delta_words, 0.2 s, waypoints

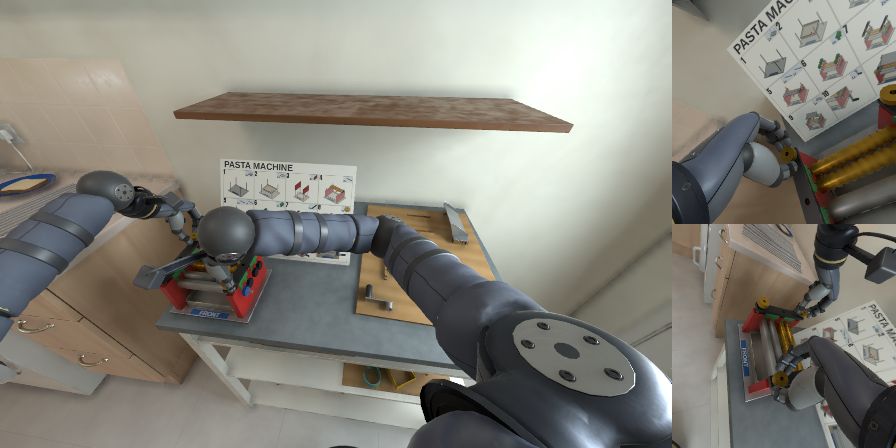R -235 402 302, 0 100 0, -70 0 72, 22, tips 15 28 124, 24 64 125, 7 66 126, -10 43 56, -22 42 51. L -383 402 454, 0 100 0, -10 0 -100, 23, tips 16 -28 124, 24 -66 125, 6 -65 126, -10 -43 56, -22 -42 51. Base. Head -33 39. Camera 545, 0 63 78, 100 0 0

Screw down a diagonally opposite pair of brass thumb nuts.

R right 1 ccw 19 open 4t500498500i500501500m500502500r500499501l501500500 L right 1 tipnear 1 ccw 18 open 4t500502500i500499500m500497500r500500500l500500500 B500500500 E501500
